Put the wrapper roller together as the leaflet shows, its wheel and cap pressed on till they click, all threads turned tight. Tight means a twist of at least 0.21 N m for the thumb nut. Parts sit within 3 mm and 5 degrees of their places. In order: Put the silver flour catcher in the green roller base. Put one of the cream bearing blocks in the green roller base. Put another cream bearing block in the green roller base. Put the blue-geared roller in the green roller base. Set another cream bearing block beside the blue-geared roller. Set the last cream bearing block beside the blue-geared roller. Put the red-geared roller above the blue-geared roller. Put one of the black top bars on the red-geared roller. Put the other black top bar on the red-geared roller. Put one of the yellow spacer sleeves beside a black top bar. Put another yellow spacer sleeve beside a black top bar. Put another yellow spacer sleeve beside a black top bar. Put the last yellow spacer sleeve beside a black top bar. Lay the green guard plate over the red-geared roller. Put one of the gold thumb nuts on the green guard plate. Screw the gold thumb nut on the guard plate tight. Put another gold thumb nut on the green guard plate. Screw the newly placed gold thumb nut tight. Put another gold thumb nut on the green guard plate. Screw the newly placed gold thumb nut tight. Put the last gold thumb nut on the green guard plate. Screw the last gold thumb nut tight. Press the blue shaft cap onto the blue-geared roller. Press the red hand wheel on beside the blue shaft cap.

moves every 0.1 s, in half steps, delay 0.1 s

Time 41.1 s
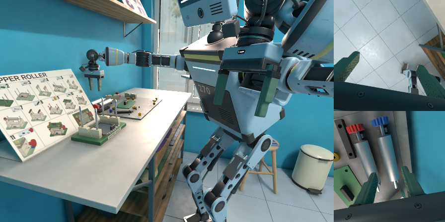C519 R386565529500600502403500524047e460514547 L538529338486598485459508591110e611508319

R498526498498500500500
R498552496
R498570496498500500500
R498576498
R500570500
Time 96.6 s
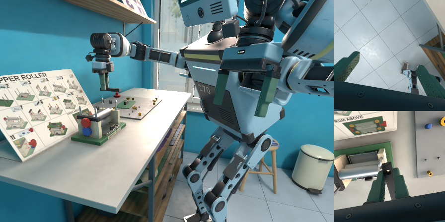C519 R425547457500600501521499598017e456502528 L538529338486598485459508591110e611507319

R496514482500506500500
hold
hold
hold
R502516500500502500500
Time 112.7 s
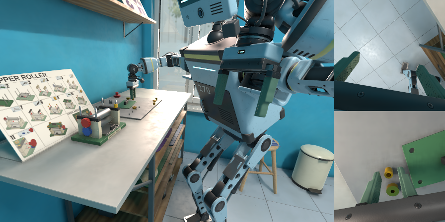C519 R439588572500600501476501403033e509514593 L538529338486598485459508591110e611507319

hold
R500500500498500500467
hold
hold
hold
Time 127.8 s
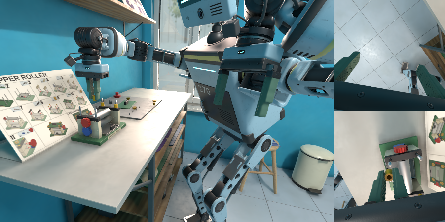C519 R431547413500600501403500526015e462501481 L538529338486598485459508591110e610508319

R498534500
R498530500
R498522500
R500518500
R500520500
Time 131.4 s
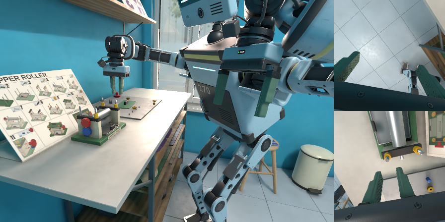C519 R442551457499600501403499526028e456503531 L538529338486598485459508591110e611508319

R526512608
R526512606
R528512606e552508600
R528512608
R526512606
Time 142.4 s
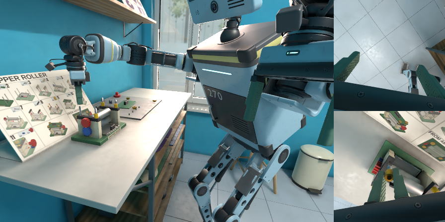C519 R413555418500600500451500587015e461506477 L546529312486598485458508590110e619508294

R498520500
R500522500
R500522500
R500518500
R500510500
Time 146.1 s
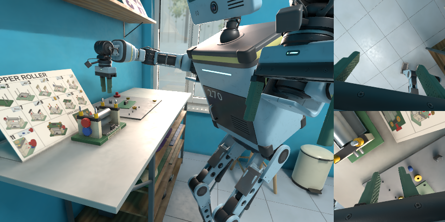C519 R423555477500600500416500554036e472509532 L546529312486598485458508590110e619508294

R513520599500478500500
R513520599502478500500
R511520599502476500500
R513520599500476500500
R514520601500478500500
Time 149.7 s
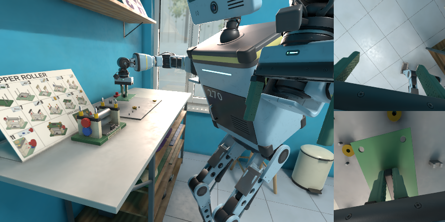C519 R432572533500600501401500512014e502515561 L546529312486598484458508590110e619508294

R479454402500504500500e444488463
R478460400500504500500e442486457
R480462397500504500500e441486453
R480460397500504500500
R478460400500504500500
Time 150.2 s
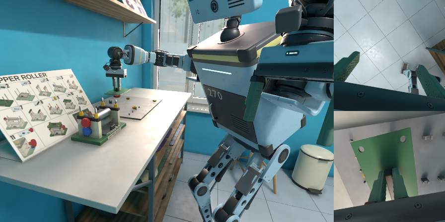C519 R426559508500600501401500516014e488512551 L546529312486598485458508590110e619508294

R478462398500504500500
R478462398500504500500
R480462397500504500500
R480462399498504500500
R480462399498504500500e460474419
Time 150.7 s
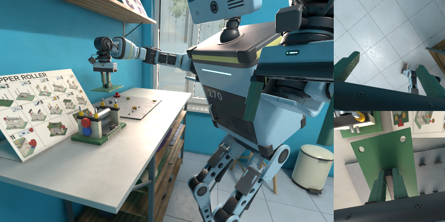C519 R419549480501600501402500520014e473508532 L546529312486598484458508590110e619508294

R478462398500506502500e465472411
R478464398500506502500e471474406
R478468396500504500500
R478474398500502500500
R481484403500502502500
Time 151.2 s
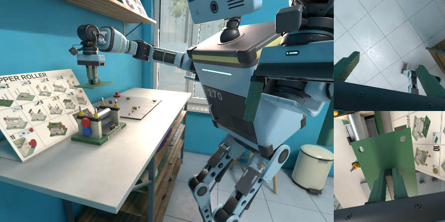C519 R413539452501600501403501524014e463501507 L546529312486598484458508590110e619508294

R484494415500504502500
R489512443
R493526473
R497520492
hold
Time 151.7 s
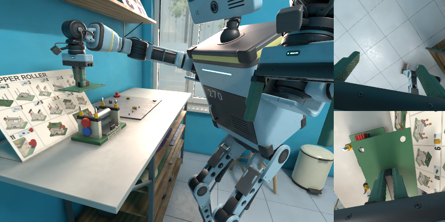C519 R408540433500600501404500526014e461500486 L546529312486598485458508590110e619508294

hold
hold
R518504496
R537510492
R555516489500502498500
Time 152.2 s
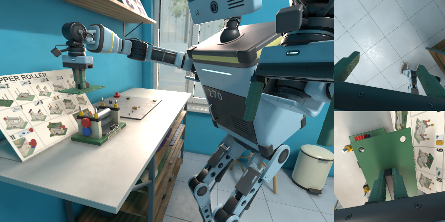C519 R410542433500600501403500526014e461501488 L546529312486598485458508590110e619508294

R565520486
R559518486
R545514490
R524518494
R508526497
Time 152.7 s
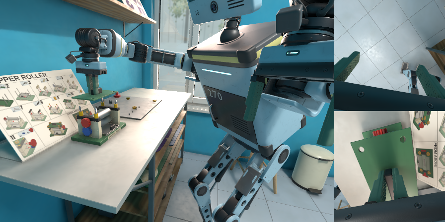C519 R424547429500600501404500527014e461504495 L546529312486598485458508590110e619508294

R500528500
R500526500502500500500
R500520500
R502518500
R500518500
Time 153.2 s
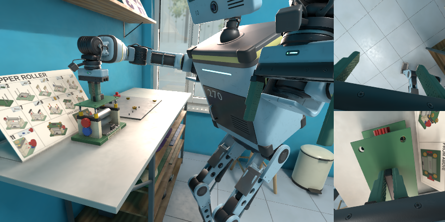C519 R425554429501600501404500527014e460507495 L546529312486598485458508590110e619508294

R500520500
R500520500
R500516500
R500508502
R500502502
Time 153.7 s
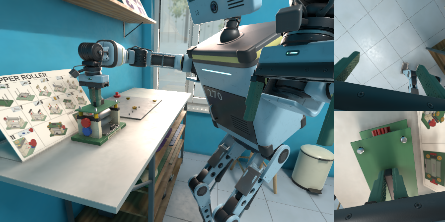C519 R425559429501600501404500527014e460510496 L546529312486598485458508590110e619508294

hold
hold
R500500500
R500502500
hold
hold
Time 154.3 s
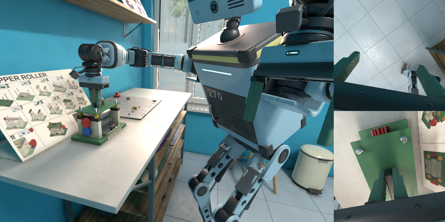C519 R425560429501600501404500527014e460510496 L546529312486598485458508590110e619508294

R500500500500500500510
hold
hold
hold
R500488500
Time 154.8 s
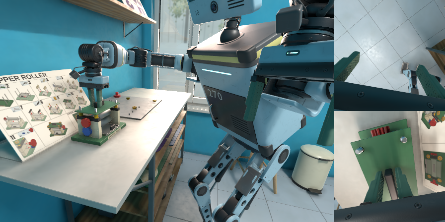C519 R425560429500600501404500527024e460510496 L546529312486598485458508590110e619508294

R500466500
R501448508500496500503e502470504
R498440524500492500500
R497450551500484500509
R493476577500472500500
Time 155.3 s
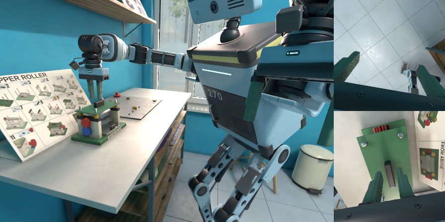C519 R425550431500600501403500524027e461505497 L546529312486598485458508590110e619508294

R493496595500466498508
R492508601500468498500
R493514597500468500500
R493518591500468500500
R492522585500468500500
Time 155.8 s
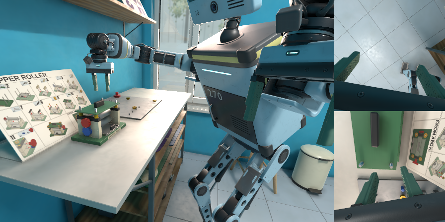C519 R424548456501600501400501496044e466506518 L546529312486598485458508590110e619508294

R494526583500466500500
R494530585500466500503e530508557
R492534589500464500500
R493536593500464500500
R493538593500464500500
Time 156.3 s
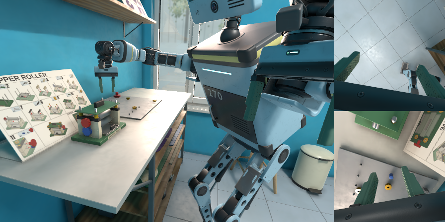C519 R422556479500600501407501464047e474510535 L546529312486598485458508590110e619507294

R493536591500464500500
R493538593500466500500
R494536585502468500500
R495528571502472500500
R496518545500482500500
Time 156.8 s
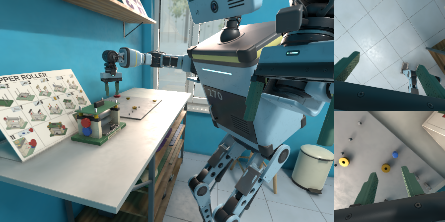C519 R421565502501600501421501438047e484514547 L546529312486598485458508590110e619507294

R498508520
R500502504500498500500
hold
hold
R498524498500498500500
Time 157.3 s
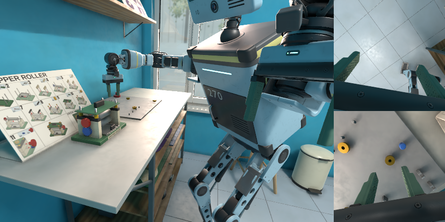C519 R421569510501600501429501430047e486515549 L546529312486598485458508590110e619507294

R498550498500496502500
R498568500500496502500
R498572500500496500500
R500568500
R500556500
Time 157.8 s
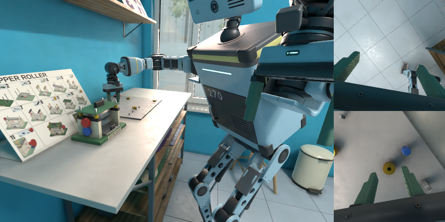C519 R420584510500600501431501427047e486518548 L546529312486598485458508590110e619507294

R500532500e496500496
hold
hold
hold
R500500500500500500460
R500500500500500500460
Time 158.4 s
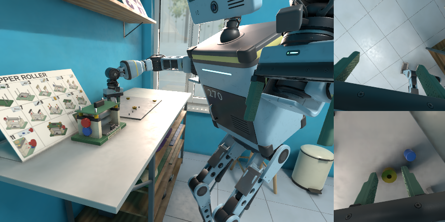C519 R421589510500600501431501427047e485519548 L546529312486598485458508590110e619508294

R500500500500500500460
R500500500500500500469
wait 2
R500496500
R500476500
R500452498
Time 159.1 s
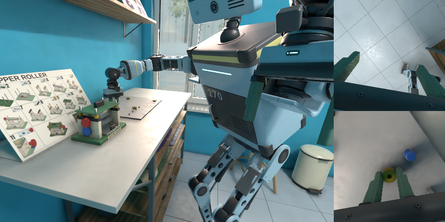C519 R421589510500600501431501427026e485518548 L546529312486598485458508590110e619508294

R501428492
R500412484500498500500
R502418462502486500500
R504432437502474500500
R502446419500468500500
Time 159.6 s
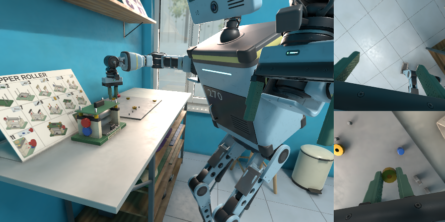C519 R421571506500600501435501424026e485515547 L546529312486598484458508590110e619508294

R503452409500468500500
R505456407500468498500e463480453
R505456407500468498500
R503456409500466500500
R503456407500466500500
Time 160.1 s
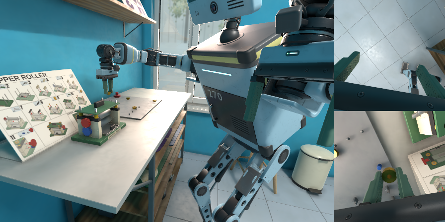C519 R421557482500600501460501408026e475510535 L546529312486598485458508590110e619508294

R505456407500468500500
R505456409500468500500
R504462415500470500500
R503468425500472500500
R501492450498482500500
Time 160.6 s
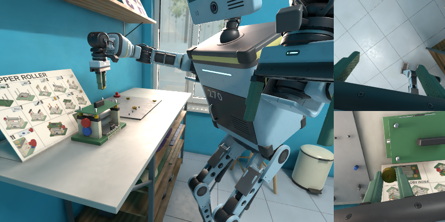C519 R422546457500600502490502401026e466506517 L546529312486598484458508590110e619508294

R502514476498492500500
R501518492
R500506498
hold
hold
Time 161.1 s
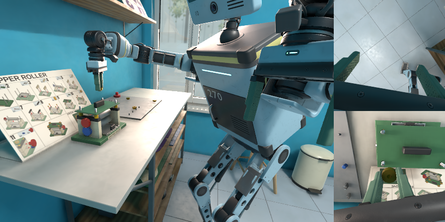C519 R422546450500600501499501400026e464506512 L546529312486598485458508590110e619508294

R502508516
R505516528
R504522522
R503526508502498500500
R500528500e503504506
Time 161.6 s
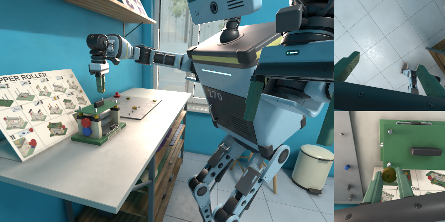C519 R423550454500600501499501400026e465507516 L546529312486598485458508590110e619508294

R500528498500500500500
R500522500
R500518502
R500516502
R500516500
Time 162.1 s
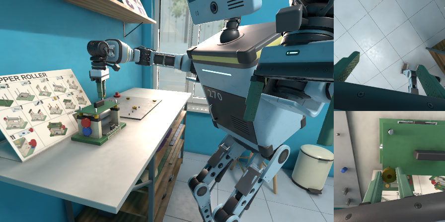C519 R423556454500600501499501400026e465509517 L546529312486598485458508590110e619508294

R498514500
R498512500500508500500
R500508500500546500500
R500502502500586502500
R500502502500606502500
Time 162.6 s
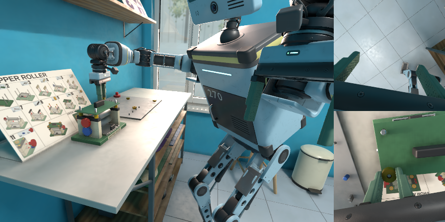C519 R423559454500600501476501403025e465511517 L546529312486598485458508590110e619508294

R500502500500610500500e500494498
R500502500500608502500
R500502500500608502500
R500502500500610500500
R500502500500610502500
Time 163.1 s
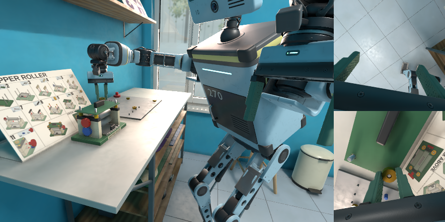C519 R423559454500600501405501470025e465510517 L546529312486598485458508590110e619507294

R500502500500608502500
R500502500500608502500e500494500
R500502500500610502500
R498502500500610502500
R498502500500608502500
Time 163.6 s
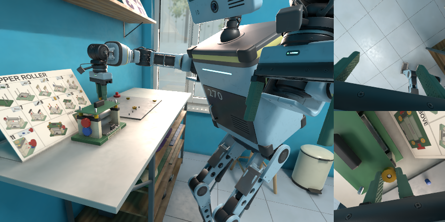C519 R423559454501600501426500567025e465510517 L546529312486598485458508590110e619507294

R498502500500608502500
R498502500500610502500e500492500
R498502500500610502500
R498502500500610502500
R498502500502608502500
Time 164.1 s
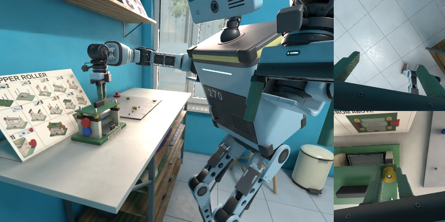C519 R423559454501600501519499598025e465509517 L546529312486598485458508590110e619507294

R498502500502608502500
R498502502502610502500
R498502502502610502500
R498502502502608502500e500496500
R498502502500610502500
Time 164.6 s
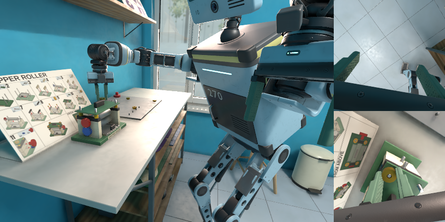C519 R423559454500600501594499535025e465510517 L546529312486598485458508590110e619507294

R498502502500602502500
R498502502502564502500
hold
R500502502500504502500
hold
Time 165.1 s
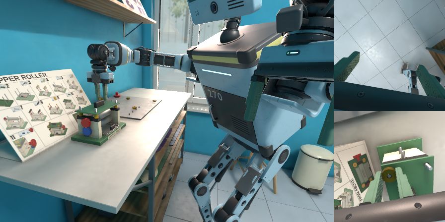C519 R423559454500600501597500476025e465510517 L546529312486598485458508590110e619508294

hold
R500502502502498500510
R500502502502498500509
hold
hold
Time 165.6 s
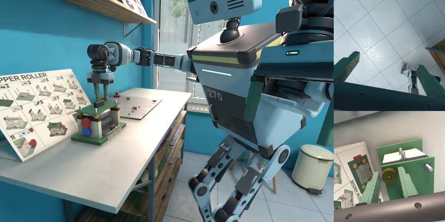C519 R423560454500600502597500476034e465510517 L546529312486598485458508590110e619508294

R498498500500492502500
R498498500500456500500
R500498500500418500500e502494504
R502500500500400500500
R500500500500396500500
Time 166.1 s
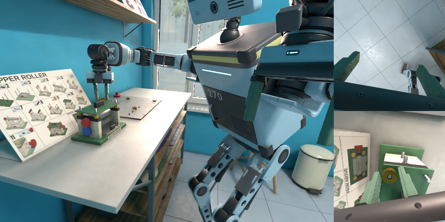C519 R423559454499600501598500518034e465509517 L546529312486598485458508590110e619508294

R500502500500396498500
R500500500500396498500
R500498500500396500500
R500500500500396500500e500498500
R502500500502396500500
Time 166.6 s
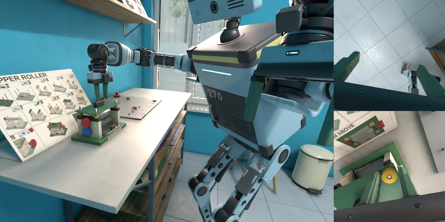C519 R423559454500600501540499592034e465510517 L546529312486598485458508590110e619508294

R500500500502396500500
R500500500500396500500
R500500500500396500500e500496500
R500500500500396500500
R500500500500396498500
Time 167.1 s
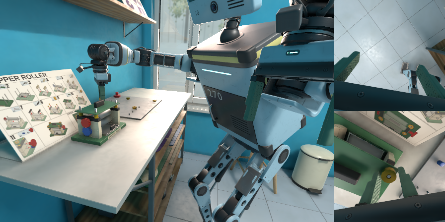C519 R423559454499600502446498584034e465510517 L546529312486598484458508590110e619508294

R500502500500396498500
R500500500500396500500
R500500500500396500500e500496500
R500500500500396500500
R500500500500396500500
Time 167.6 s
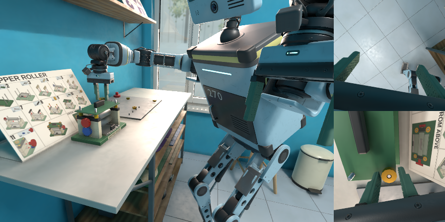C519 R423559454500600501400500502034e465510517 L546529312486598485458508590110e619508294

R500500500502396500500
R500500500502396500500
R500500500500396500500
R500500500500396498500e500496500
R500500500502396498500
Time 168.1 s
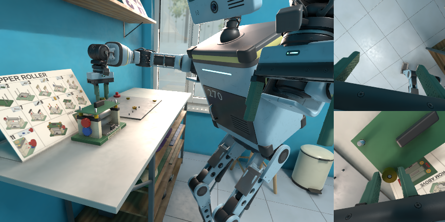C519 R423559454500600501443501418034e465511517 L546529312486598485458508590110e619508294

R500500500500396500500
R500500500500396500500
R500500500500396500500
R500500500500404500500
R500500500502440500500e500492498
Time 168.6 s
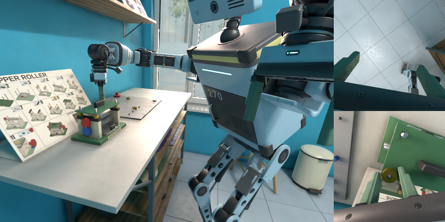C519 R423559454500600501536501407034e465511517 L546529312486598485458508590110e619508294

R500500500502478500500
hold
R500500500500500500466
R500500500
hold
